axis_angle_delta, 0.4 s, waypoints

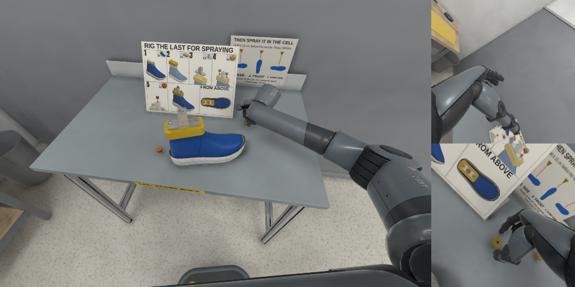R 711 -192 29, 0 0 -100, 100 0 0, 24, tips 17 18 124, 26 74 125, 6 44 75, -13 41 67. L 269 539 468, 86 -50 13, -52 -85 13, 96, tips 17 13 122, 29 -106 123, 6 -107 125, -18 -107 121. Base. Head -4 51. Camera 126 -5 593, 63 -4 -78, -7 -100 0

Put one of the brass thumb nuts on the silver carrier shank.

right position: 0.0 0.1 -1.9; rotation: 0.74 0.16 0.65 0.1; gripper: 2.4; thumb: 0.0 0.0 0.1; index: 0.0 0.0 0.0; middle: 0.0 0.0 0.0; ring: 0.0 0.0 0.0
left position: 0.0 0.0 0.0
base: 0.0 0.0 0.0
head: 0.1 0.0
